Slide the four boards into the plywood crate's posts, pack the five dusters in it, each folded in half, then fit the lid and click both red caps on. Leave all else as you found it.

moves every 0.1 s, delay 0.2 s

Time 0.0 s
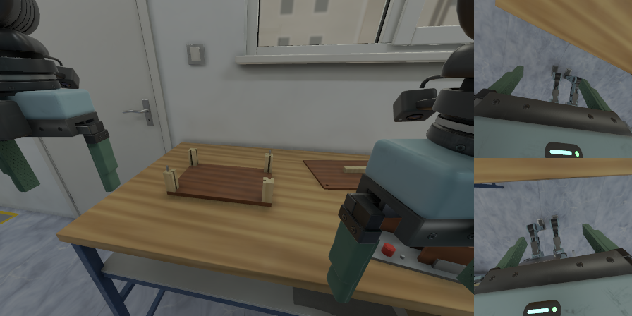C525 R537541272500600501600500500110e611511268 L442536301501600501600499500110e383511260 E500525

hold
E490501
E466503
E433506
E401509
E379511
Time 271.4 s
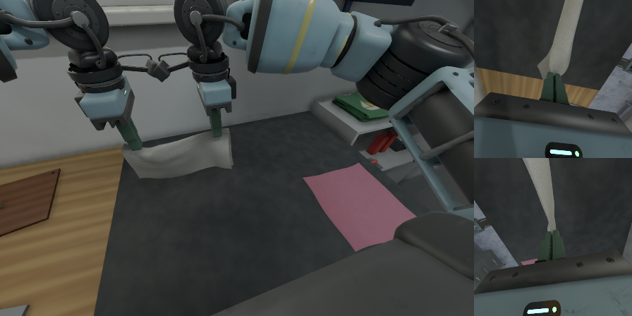C545 R489562332500600500470500595002e565521318 L448562320500600499530499405002e404502258 E482545

B498530500
B498531500
B498532499
B498532499
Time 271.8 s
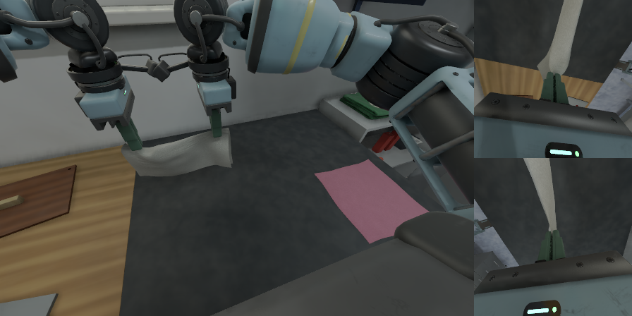C545 R489562332500600500470500595002e565521319 L448562320500600499530499405002e404502258 E482545

B498532500
B498533500
B497534500
B497535500
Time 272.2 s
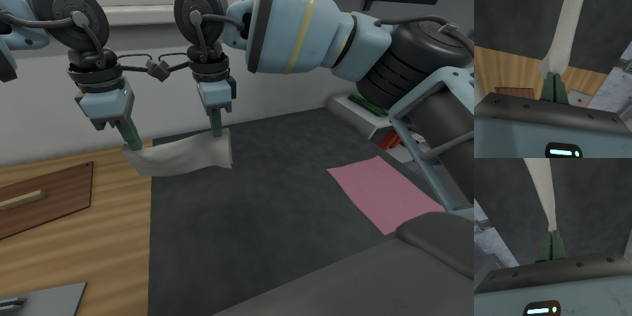C545 R489562332500600500470500595002e565521319 L448562320500600499530499405002e404502258 E482545

B497536500
B498536500
B498537500
B498537500
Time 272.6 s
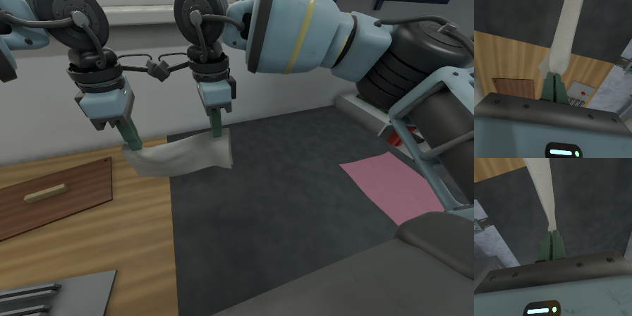C545 R489562332500600500470500595002e565521319 L448562320500600499530499405002e404502259 E482545

B497537499
B497538499
B497538500
B497539500
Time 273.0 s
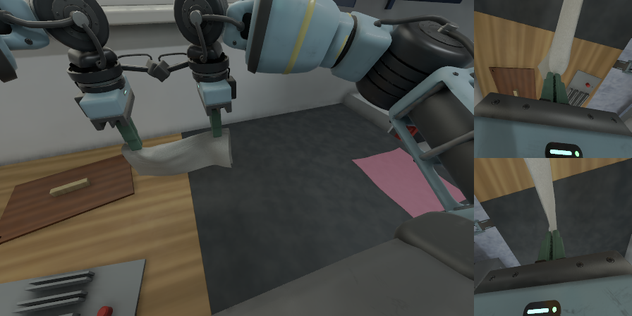C545 R489562332500600500470500595002e565521319 L448562320500600499530499405002e404502258 E482545

B497539500
B497540500
B497540500
B498540499
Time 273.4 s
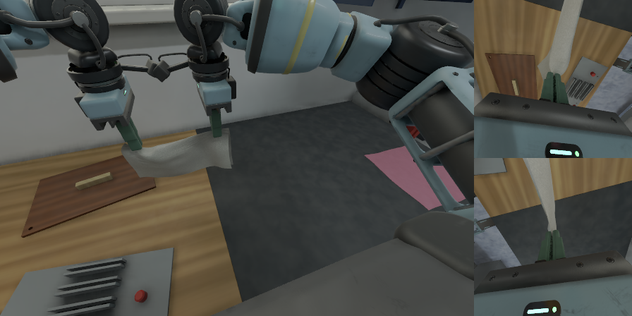C545 R489562332500600500470500595002e565521319 L448562320500600499530499405002e405502259 E482545

B498540499
B497541500
B497541500
B497541500
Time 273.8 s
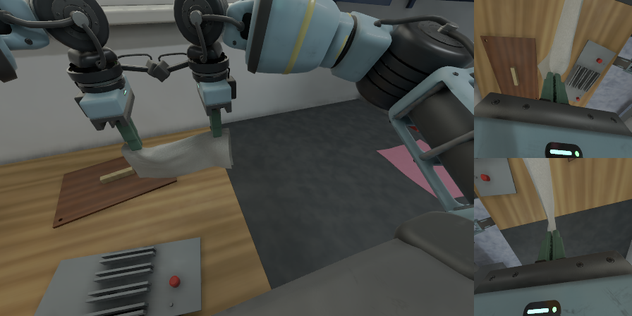C545 R489562332500600500470500595002e565521319 L448562320500600499530499405002e404502258 E482545

B497541500
B497541500
B497541500
B497541500
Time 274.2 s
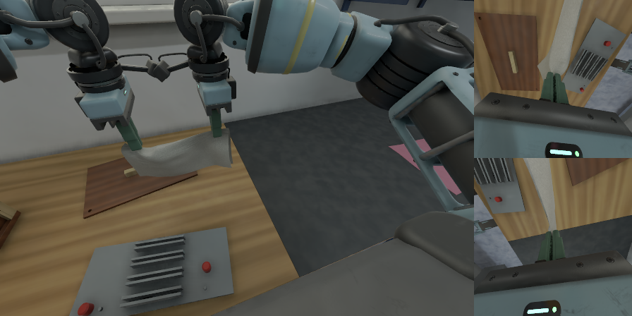C545 R489562332500600500470500595002e565521319 L448562320500600499530499405002e405502259 E482545

B497541499
B497541499
B497541500
B497541500
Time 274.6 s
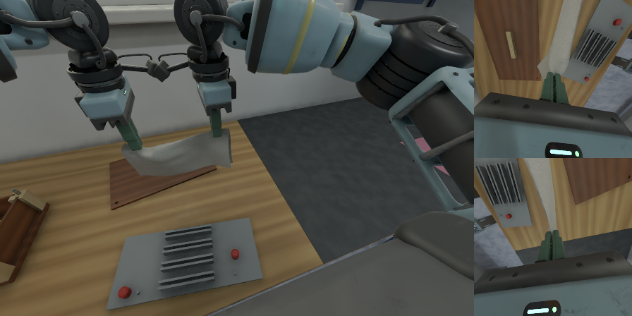C545 R489562332500600500470500595002e565521319 L448562320500600499530499405002e405502259 E482545

B497540500
B497541500
B497540500
B498540499
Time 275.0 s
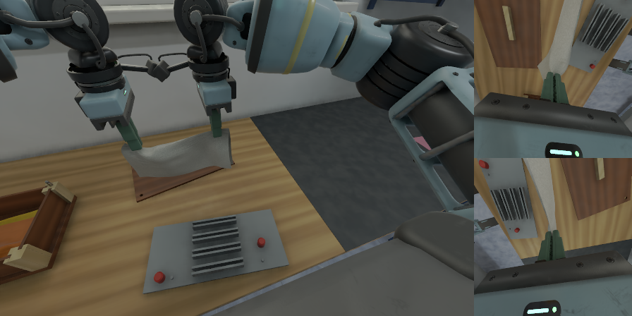C545 R489562332500600500470500595002e565521319 L448562320500600499530499405002e405502259 E482545

B498540500
B497540500
B497539500
B497539500
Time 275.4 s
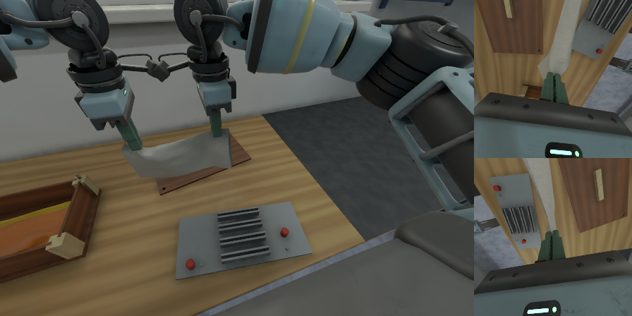C545 R488562332500600500470500595002e565521319 L448562320500600499530499405002e404502258 E482545

B497539500
B497538499
B498537499
B498537500
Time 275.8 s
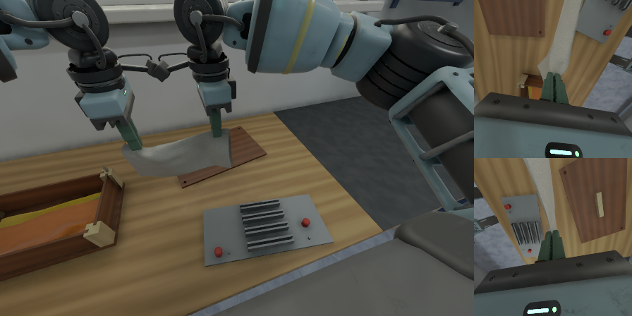C545 R489562332500600500470500595002e565521319 L448562320500600499530499405002e405502259 E482545

B497537500
B497536500
B497535500
B498535500
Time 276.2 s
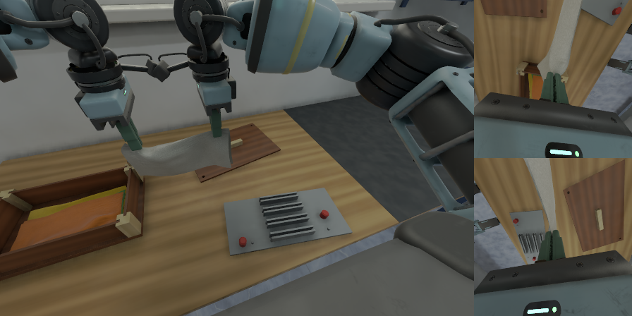C545 R489562332500600500470500595002e565521319 L448562320500600499530499405002e404502258 E482545

B498534500
B498534500
B497533499
B497532499
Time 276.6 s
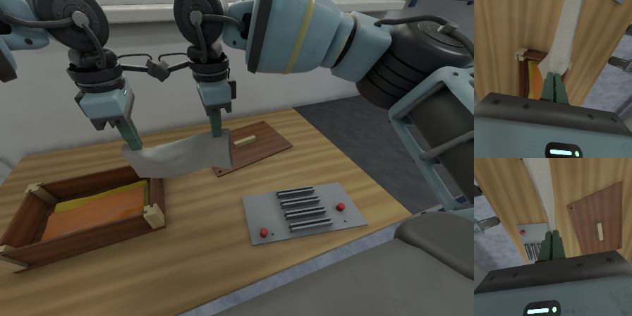C545 R489562332500600500470500595002e565521319 L448562320500600499530499405002e404502258 E482545

B498532500
B498531500
B498530500
B498529500
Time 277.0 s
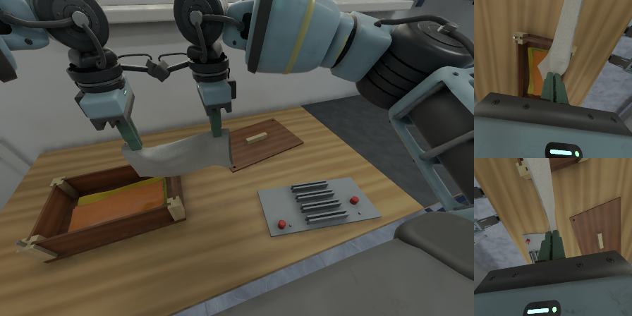C545 R488562332500600500470500595002e565521319 L448562320500600499530499405002e404502258 E482545

B498528500
B498528500
B498527500
B498526500
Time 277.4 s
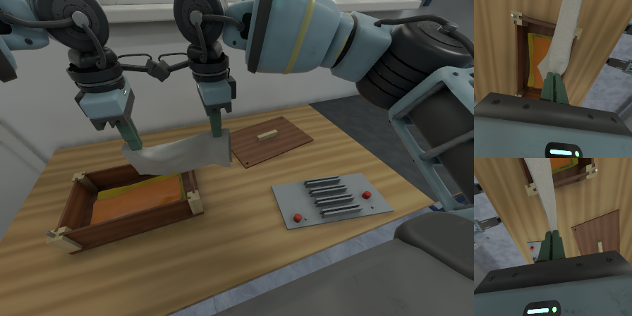C545 R489562332500600500470500595002e565521319 L448562320500600499530499405002e404502258 E482545

B498525500
B499524500
B499523499
B498522499
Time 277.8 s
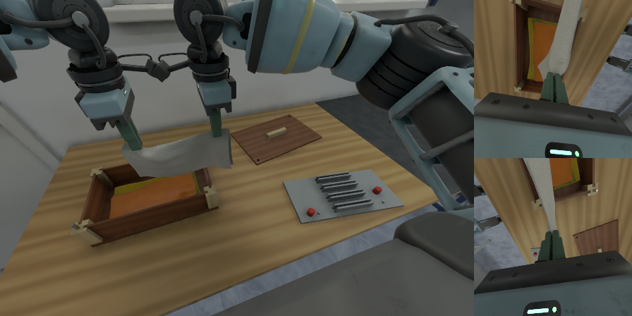C545 R489562332500600500470500595002e564521319 L448562320500600499530499405002e404502258 E482545

B498521500
B499520500
B499519500
B499518500
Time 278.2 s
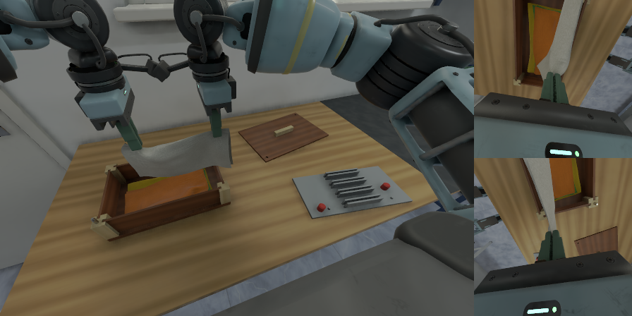C545 R489562332500600500470500595002e564521319 L448562320500600499530499405002e404502258 E482545

B499517500
B499516500
B498515500
B499514500
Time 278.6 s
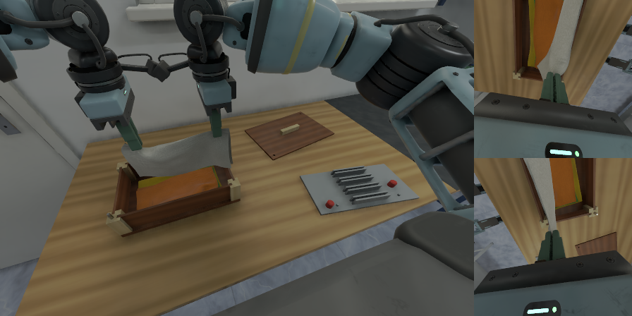C545 R489562332500600500470500595002e564521318 L448562320500600499530499405002e403502258 E482545

B499513500
B499512500
B499510500
B500509500
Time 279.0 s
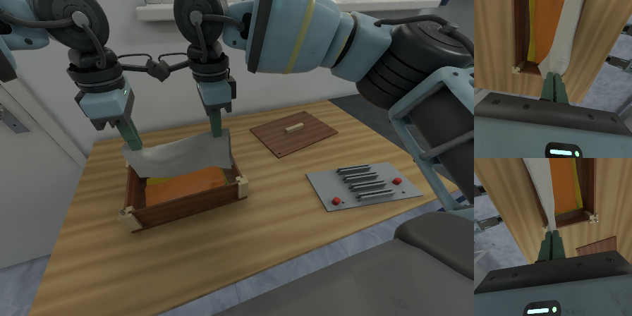C545 R489562332500600500470500595002e564521318 L448562320500600499530499405002e403502258 E482545

B500508500
B499507500
B499506500
B500505500
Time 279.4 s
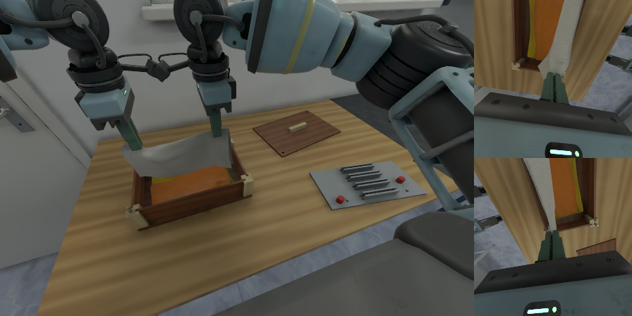C545 R489562332500600500470500595002e564521318 L448562320500600499530499405002e403502258 E482545

B500504500
L500500501 B500503500
hold
hold
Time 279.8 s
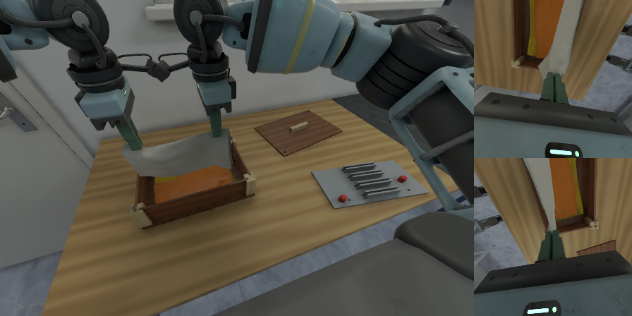C545 R489562332500600500470500595002e563521318 L448562320500600499530499405002e403502258 E482545

hold
hold
hold
hold
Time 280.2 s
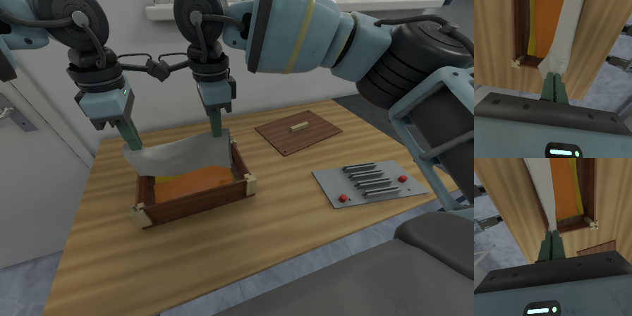C545 R489562332500600500470500595002e563521318 L448562320500600499530499405002e402502258 E482545

hold
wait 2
R499501504 L499501504
R498502509 L499502508
R498503514 L498503513500499500500
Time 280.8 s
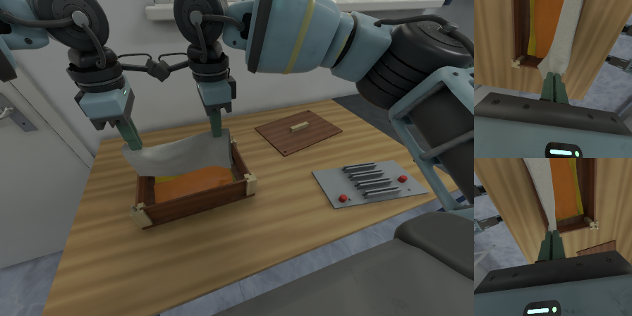C545 R489562332500600500470500595002e563521318 L448562320500600499530499405002e403502258 E482545

R497503517500499500500 L497504516
R497503518 L497505518
R496503519 L497505519
R496503520 L497504518501499500500
